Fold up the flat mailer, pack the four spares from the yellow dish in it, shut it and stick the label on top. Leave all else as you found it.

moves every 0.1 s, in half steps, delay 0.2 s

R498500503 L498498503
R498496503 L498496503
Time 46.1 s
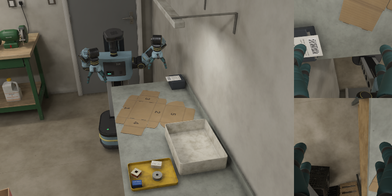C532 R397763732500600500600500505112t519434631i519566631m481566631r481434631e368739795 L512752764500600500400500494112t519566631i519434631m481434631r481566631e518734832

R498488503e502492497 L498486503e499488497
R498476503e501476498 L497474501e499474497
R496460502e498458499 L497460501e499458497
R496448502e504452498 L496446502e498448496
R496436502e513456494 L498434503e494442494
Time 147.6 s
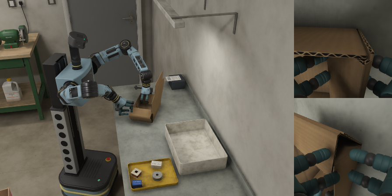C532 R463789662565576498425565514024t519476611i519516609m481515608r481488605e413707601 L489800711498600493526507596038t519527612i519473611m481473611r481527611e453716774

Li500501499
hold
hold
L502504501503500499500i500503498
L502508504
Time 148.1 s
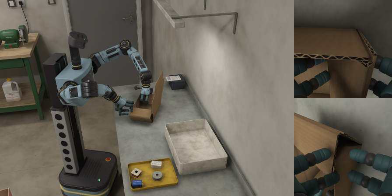C532 R463789662565576498425565514024t519476611i519516609m481515608r481488605e413707601 L489800711499600495526505596037t519527611i519473611m481473611r481527611e453716773

L503508506508500498500i500504499
L503508506508500498500t500493497i500509496m500511495r500489495e505510496
L502504508511500497500t500487492i500518489m500520488r500480488e504510498
R502518497 L502504508t500483489i500522483m500524482r500475482
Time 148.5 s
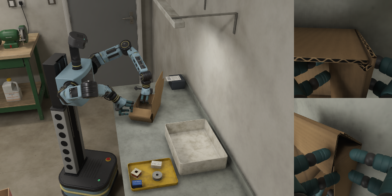C532 R463789662565576498425564514024t519476611i519516609m481515608r481488605e413707601 L490801712499600498526502597031t519525610i519477609m481475610r481525611e453716772

L501502505505500499500t500488492i500516489m500516489r500481487
L500502500505500499500t500486490i500513494m500512495r500481486
L500500500t500487491i500510497m500509497r500483487
hold
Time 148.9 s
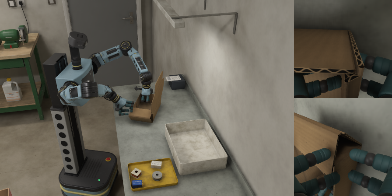C532 R463789662565576498425564514024t519476610i519516609m481515608r481488604e412707600 L490802714500600502525498597004t519514606i519494601m481493601r481512605e454717772

Li500510495m500509495
Li500510494r500484486
L499502497
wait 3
L498500496497500501500
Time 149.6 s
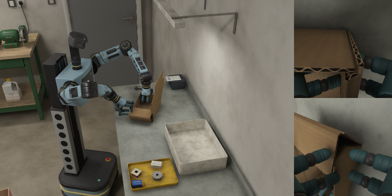C532 R463789662565576498425565514024t519476610i519516609m481515608r481488604e413707601 L490802714501600503525497597003t519512606i519494603m481493603r481511606e454717772

L498502496495500501500t500489489m500509495r500484484
L498506496
L498512496
L498518496
L498522496
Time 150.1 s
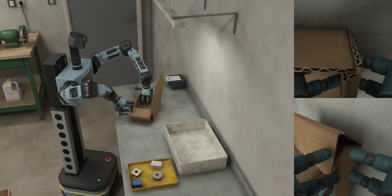C532 R463789662565576498425565514024t519476610i519516609m481515608r481488605e413707601 L490803714500600501525499597003t519512606i519494603m481493603r481511606e454718773

L498526496t500489490i500509496m500509497
L498530496t500490492i500511492m500511491r500484486
L499532497
hold
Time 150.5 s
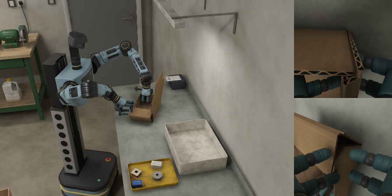C532 R463789662565576498425565514024t519476611i519516609m481515608r481488605e413707601 L490803714501600500525500597002t519512606i519494602m481493603r481511606e454718773

hold
L499524497496500502500t500491493i500509495m500510494r500486488
L498516496494500503500t500493495i500506498m500506497r500489492
L498518496t500494497i500504500m500504499r500491494
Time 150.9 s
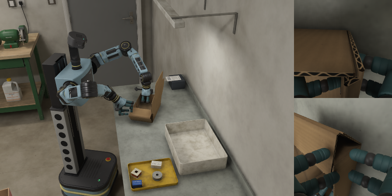C532 R463789662565576498425565514025t519475611i519516609m481515608r481487605e413707601 L490803714501600500525499597002t519512606i519494601m481493602r481511605e454718773

L498522496t500495498i500503501m500503500r500493496
L498526496t500496498i500502501m500502500r500494496
L498530496t500497499i500501501m500501501r500494497
L499532497i500500502r500495498
L499532497t500497499m500500501
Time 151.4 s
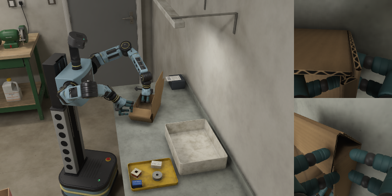C532 R463789662565576498425565514025t519476611i519516609m481515608r481487605e413707601 L490803714500600498525502597003t519513606i519493602m481492603r481512606e454719774

Lr500496499
Lt500498499m500500501
hold
Lt500498500i500500501r500497500
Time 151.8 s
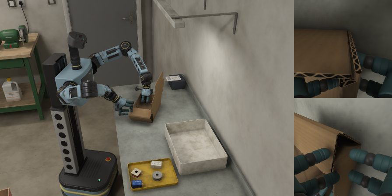C532 R463789662565576498425565514025t519475611i519516609m481515608r481487605e413707601 L490804714500600498525502597005t519513606i519492604m481491603r481512605e454719774

L498530496
hold
R505512496 L498526496
R502500497 L498518496
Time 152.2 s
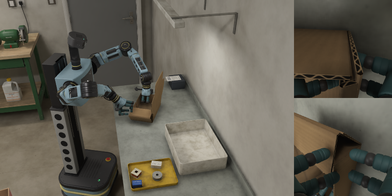C532 R463789662565576498425565514025t519475611i519516609m481515608r481487605e413707601 L490804714500600498525502597005t519513606i519492605m481491604r481512605e454719774

R500482496 L498514496
R497460494e473474491
R498444483516512509500
R499438467539528525500t500496500i500505501m500506501r500493501
R503446451561542538500t500490502i500510502m500511502r500487502
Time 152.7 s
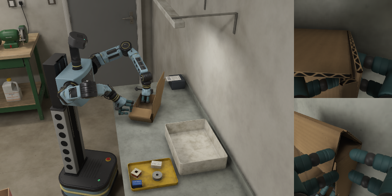C532 R463786662564577498424563515017t519483609i519516609m481515608r481485608e409704599 L491804714500600498525502597006t519513607i519492605m481491604r481512605e454719774

R507460453564542538500m500510502r500489502
R507478469543528525500
Rm500503501r500498501
hold
